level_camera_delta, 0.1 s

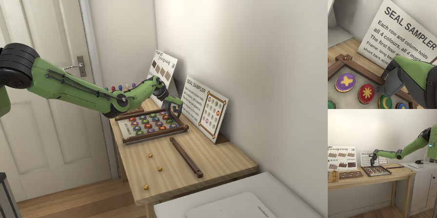R 21 532 1161, -1 100 1, 96 0 27, 10, tips 14 29 124, 15 64 126, 6 45 63, -10 38 58. Base. Camera 561, -3 39 92, 100 7 0

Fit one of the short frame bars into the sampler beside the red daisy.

R500500500500500500504t501498500i500505499m500499505r500502505 B500500500
